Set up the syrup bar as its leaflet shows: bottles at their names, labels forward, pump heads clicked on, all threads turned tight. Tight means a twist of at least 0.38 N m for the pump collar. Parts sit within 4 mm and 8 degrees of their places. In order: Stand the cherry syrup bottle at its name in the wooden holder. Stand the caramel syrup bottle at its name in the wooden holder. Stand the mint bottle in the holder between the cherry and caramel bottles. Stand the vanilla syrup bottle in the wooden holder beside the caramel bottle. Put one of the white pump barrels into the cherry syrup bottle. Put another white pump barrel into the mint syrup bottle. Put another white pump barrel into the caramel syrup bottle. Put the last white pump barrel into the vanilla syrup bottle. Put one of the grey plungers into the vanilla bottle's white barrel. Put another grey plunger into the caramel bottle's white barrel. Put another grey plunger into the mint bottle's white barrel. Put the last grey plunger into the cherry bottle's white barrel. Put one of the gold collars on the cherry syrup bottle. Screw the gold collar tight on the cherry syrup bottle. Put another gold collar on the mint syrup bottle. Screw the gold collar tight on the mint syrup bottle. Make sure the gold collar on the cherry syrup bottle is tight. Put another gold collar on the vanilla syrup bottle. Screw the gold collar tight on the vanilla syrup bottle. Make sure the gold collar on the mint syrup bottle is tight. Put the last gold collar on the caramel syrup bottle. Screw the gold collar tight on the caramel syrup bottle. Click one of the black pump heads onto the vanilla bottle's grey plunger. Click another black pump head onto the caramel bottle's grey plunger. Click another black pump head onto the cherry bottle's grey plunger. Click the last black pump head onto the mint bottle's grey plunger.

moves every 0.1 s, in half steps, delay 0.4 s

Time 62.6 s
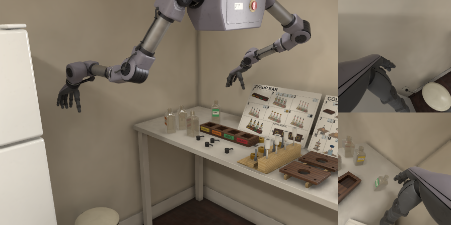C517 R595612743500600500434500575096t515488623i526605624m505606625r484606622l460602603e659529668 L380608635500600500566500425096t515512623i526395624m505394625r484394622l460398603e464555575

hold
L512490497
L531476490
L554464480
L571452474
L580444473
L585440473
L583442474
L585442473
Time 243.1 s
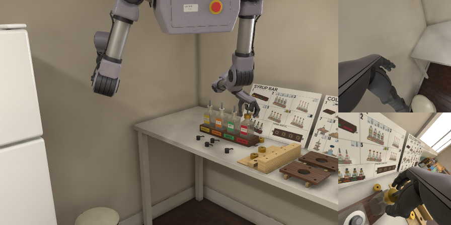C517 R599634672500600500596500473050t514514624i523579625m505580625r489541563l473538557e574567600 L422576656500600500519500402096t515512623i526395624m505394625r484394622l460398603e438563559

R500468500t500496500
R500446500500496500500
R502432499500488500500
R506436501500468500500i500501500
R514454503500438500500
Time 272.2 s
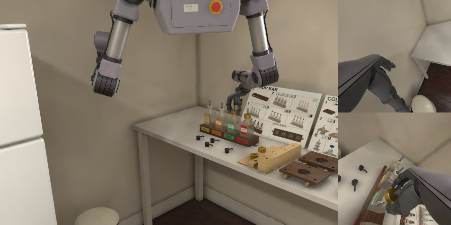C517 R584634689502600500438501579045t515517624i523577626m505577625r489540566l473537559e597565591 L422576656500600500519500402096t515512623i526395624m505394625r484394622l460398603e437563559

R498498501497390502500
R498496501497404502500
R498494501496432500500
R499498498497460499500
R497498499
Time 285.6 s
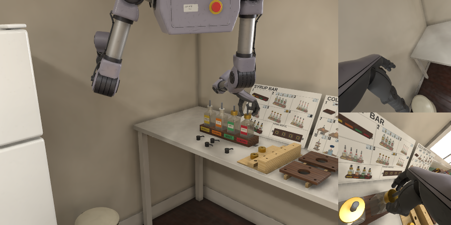C517 R599633672500600500600500495036t515521624i523572625m505572625r489540566l473537559e575568593 L422576656500600500519500402096t515512623i526395624m505394625r484394622l460398603e438563559

R501500502500546500500t504534487i499484495m500484494l500500497
R499498503500550500500t504531487m500483493r500500497
R500498500500546500500t506534487i498481495m500479493r500500497l500500498
R502500499500544500500t509534487l500500498
R502498499498546501500r500501497l500500498
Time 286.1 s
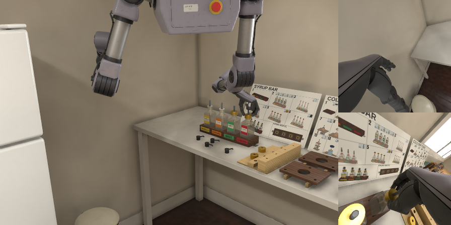C517 R599633672500600500597500474029t513526624i523570625m505572625r489540563l473537557e574567599 L422576656500600500519500402096t515512623i526395624m505394625r484394622l460398603e438563559

R499500498498544501500t513535486i499484495l500501498
R498500497498540501500t515534487i499487495m500481492r500501497l500501498
R497500495498524501500t510531489i499491497m500481493r500501498l500501498
Rt507529490i499490497m500480493r500501498l500501498
R495502496498502501500t497515494i500494499m500478492r500501499
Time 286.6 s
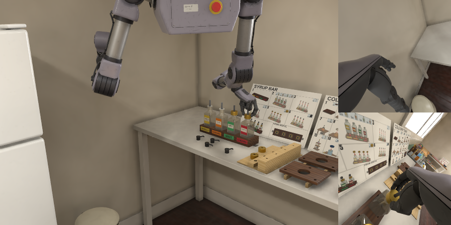C517 R600633673500600501579500438027t511526624i522564624m505571625r488541559l473538554e575565609 L423576656500600500519500402096t515512623i526395624m505394625r484394622l460398603e438563559

Rt495506498i500495499m500489497r500501499l500501499
Rt496503500i500496500m500492498
R490502499t495496502i500502501m500498499r500500502l500500501
Rt493480505i501513502m500508501r500498506l500499504
R490502499501496502500t492470505i502517502m500516501r500498506l500499504
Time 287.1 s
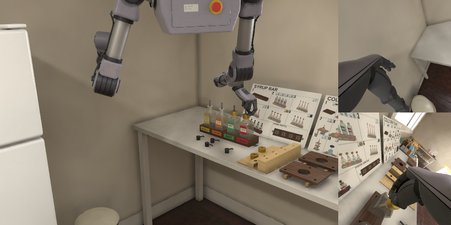C517 R600633672501600500571499430000t523547618i521557622m505561623r488542556l472539551e576564612 L423576656500600500519500402096t515512623i526395624m505394625r484394622l460398603e438563559

R490502499501490502500t492466505i502517501m500516501r500499506l500499505
R489504497499474503500t491465504m500509500r500499505l500499505
R486506500499454503500t490465503m500503500
R487508494498438501500t489472500
R498502497500432500500t497495500
R501500502500452500500t502509500
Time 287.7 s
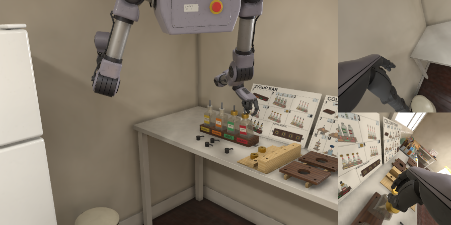C517 R601632672501600500574499433029t521533621i523576625m505577625r489541563l473538556e576565610 L423577656500600500519500402096t515512623i526395624m505394625r484394622l460398603e438563559

R501500502t504513501
R499498503502496499500
Rt501504500
hold
hold
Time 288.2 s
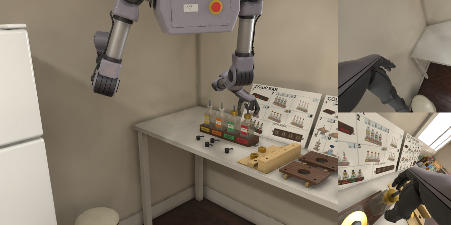C517 R599633672500600499596500472055t513509624i523578625m505579625r489540566l473538559e574567600 L422576656500600500519500402096t515512623i526395624m505394625r484394622l460398603e437563559

hold
R500504500500490500500t500502500i500498500m500498500
R500504500500480500500t501506500i500497500m500497500
R499506498500474500500t500501500i500499500m500499500
R498504501500474500500t500504500i500498500m500498500
R498506501500478500500t500499500i500500501m500500501
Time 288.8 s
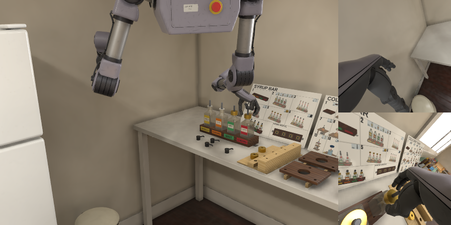C517 R599632672500600500596500473048t515515624i523578625m505579625r489540566l473538559e574567599 L422576656500600500519500402096t515512623i526395624m505394625r484394622l460398603e438563559

R498508501500486500500m500500501
Ri500501500m500501500
hold
hold
hold
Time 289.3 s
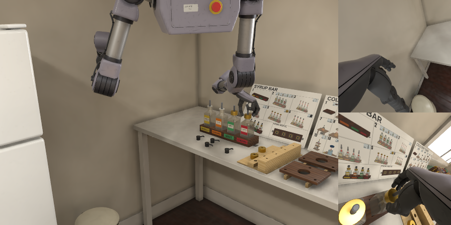C517 R599634672500600500600500492042t515519624i523576625m505576625r489540566l473538559e574568594 L422576656500600500519500402096t515512623i526395624m505394625r484394622l460398603e438563559

Rt500501500i500498500m500498500
Rt500505500i499495500m500494500
Rt500508500i499491500m500491500
R502500499501502502500t500510500i499490500
R502500499501506502500t500503500i500495500m500500499
R500500500500514500500t501506499i500497499m500496499
R498500501500532500500t502521494i499491497m500489496r500501498l500500498
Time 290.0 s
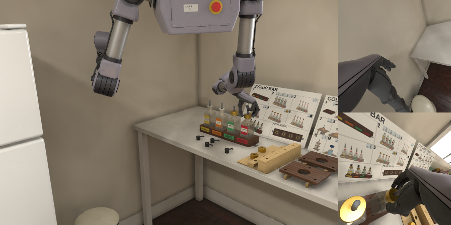C517 R599634672500600500600500495035t515522624i523572625m505572626r489540566l473538559e574568594 L422576656500600500519500402096t515512623i526395624m505394625r484394622l460398603e438563559

R498500501500546500500t504533488i499484495m500482494r500500497
R500500500500550500500t505536486i499482494m500481492r500500497l500500497
R500500500500546500500t507536486i498481494m500479492r500500497
R499500498498544501500r500500497l500500498
R498500497498546501500t512536486r500500497l500500498
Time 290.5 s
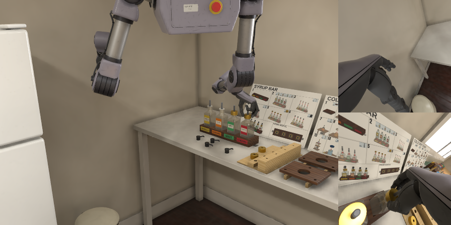C517 R599635672500600501596500474030t513525624i522568625m505570625r489540564l473538558e574567599 L422576656500600500519500402096t515512623i526395624m505394625r484394622l460398603e438563559

R497500495498544501500t516535486i499484495r500501497l500500498
R497500495498540501500t519533488i499487496m500480493r500501497l500501498
R494500494498528501500t521530490i499489497m500482494l500501498
R494500494t522528491i499490497m500483494r500501498l500501498
Rt523527492i499490497m500484494l500501498
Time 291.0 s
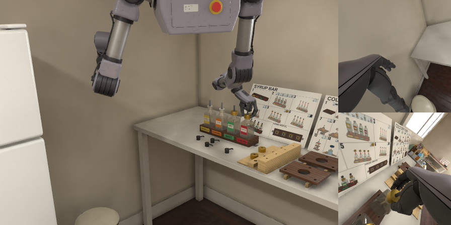C517 R600634673500600501579500439028t503525623i522565625m505570625r489540559l473538554e575565609 L423576656500600500519500402096t515512623i526395624m505394625r484394622l460398603e438563559

Rt519525492m500487495r500501499
Rt516523493m500489496r500501499l500501499
Rt509513497i499493498m500494498
R502498503t500501500i500499500m500499500r500499500l500500501
R502496503500502500500t500499500i500501500m500501500r500499501l500499501
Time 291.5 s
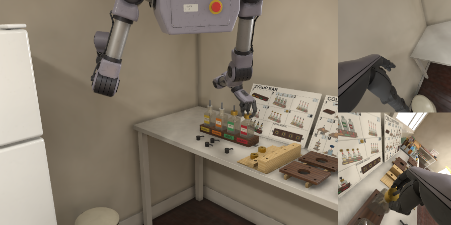C517 R599635672500600500573500431029t510525624i522569625m505568625r488542556l472539551e575564612 L422576656500600500519500402096t515512623i526395624m505394625r484394622l460398603e438563559

R502496503500498500500
R500498504500488500500t501500500m500501500
R501500502500470500500t501499500i500501500m500501500
R500500500500450500500t501496500i500504500m500504500
R499500498500434500500t503492500i501508500m500509500r500499504l500499503
R499500498502440499500t504493500i501508500m500511499r500499505l500499505
R502500499502468499500i500504499m500506499r500498506
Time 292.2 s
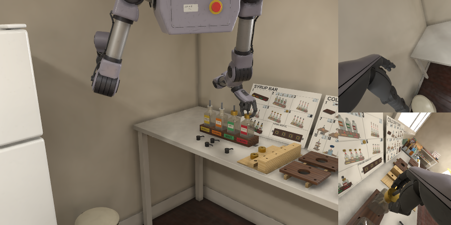C517 R599634672500600500577500436033t510522624i523571626m505570626r488542557l473539552e575565611 L422576656500600500519500402096t515512623i526395624m505394625r484394622l460398603e438563559

R500500500t502499500i500500499m500500499r500499505l500499504
Ri500499500m500498500r500500504
Rl500500502
hold
hold
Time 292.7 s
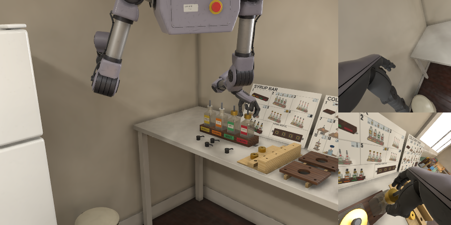C517 R599634672500600500596500473050t514515624i523579625m505581625r489540563l473538557e574567600 L422576656500600500519500402096t515512623i526395624m505394625r484394622l460398603e438563559

R500502500
hold
hold
hold
R502478499t501497500i500504500m500503500
R501456497
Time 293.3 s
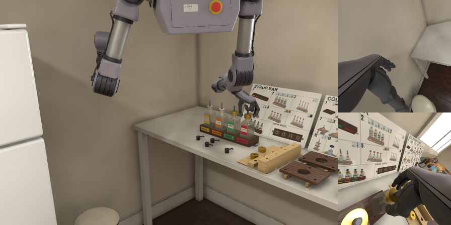C517 R599634672500600500596500472049t514515624i523578625m505579625r489540566l473538559e574567600 L422576656500600500519500402096t515512623i526395624m505394625r484394622l460398603e438563559

R501436497500498500500
R498432494500492500500
R498470466500478500500t500499500
R497522431497464499500
R497556409497452499500
R497564412500448500500
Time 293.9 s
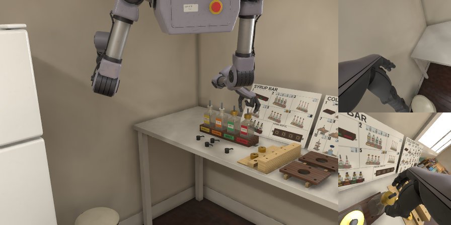C517 R599626672500600501596500473054t515512624i524582625m505581625r489540566l473538559e575567597 L422576656500600500519500402096t515512623i526395624m505394625r484394622l460398603e438563559

R497568412500444500500
R496568415502442499500
R496568415503440501500
R497570412501438502500
R498568414501442502500
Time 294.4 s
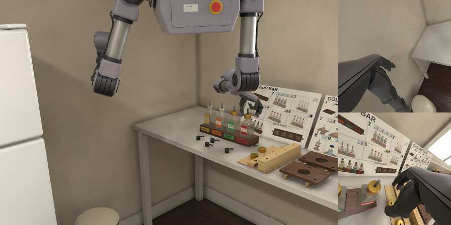C517 R598630656500600499600500506055t515512624i524582625m505582625r489540566l473538559e575567574 L422576656500600500519500402096t515512623i526395624m505394625r484394622l460398603e437563559

R497568417501446502500
R498564421501454502500
R497556436501464502500
R499548458501476502500
R500538481501486502500
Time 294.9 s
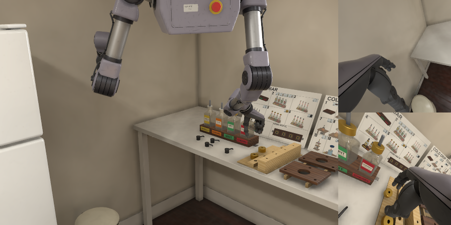C517 R598648634501600500583500556055t515512624i524582625m505582625r489540566l473538559e580560549 L422576656500600500519500402096t515512623i526395624m505394625r484394622l460398603e437563559

R500524496
hold
hold
hold
hold
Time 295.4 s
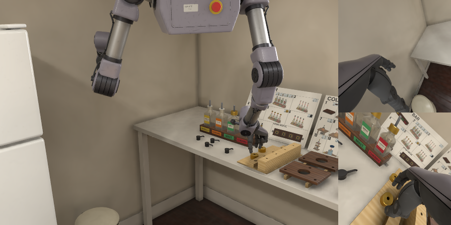C517 R597662620501600500563499577055t515512624i524582625m505582625r489540566l473538559e587556544 L422576656500600500519500402096t515512623i526395624m505394625r484394622l460398603e438563559

R500516500t500502500i500498500m500499500
R501530502t500505500i500495500m500496500
R501534502t500505500
R500526500498500501500t500505500i500495500m500496500
R499516498t500504500i500495500m500496500
R500506500t500504500i500495500m500496500
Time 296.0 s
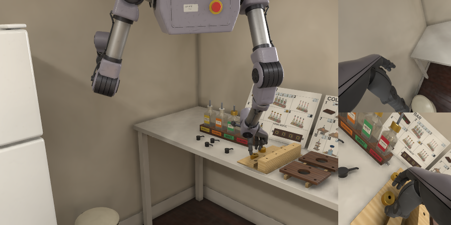C517 R597664620500600500563500578055t515512624i524582625m505582625r489540566l473538559e587557545 L422576656500600500519500402096t515512623i526395624m505394625r484394622l460398603e438563559

Rt500503500i500495500m500496500
Rt500504500i500495500m500496500
Ri500495500m500496500
Rt500504500i500495500m500496500
Rt500499500i500499500m500496500
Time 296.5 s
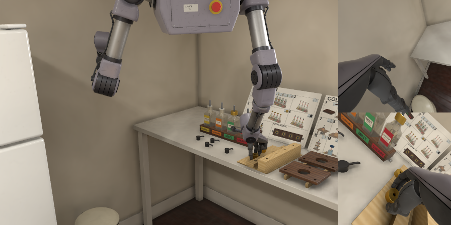C517 R597670620500600500563500578041t515519624i523574625m505575625r489540566l473538559e587559550 L422576656500600500519500402096t515512623i526395624m505394625r484394622l460398603e438563559

Rm500496501
Rt500501500i500498499m500501500
Rt501513498i499493499m500497499r500500499l500500499
Rt501522495i499489497m500493497r500500497l500500497
Rt502522495i499489497m500491497
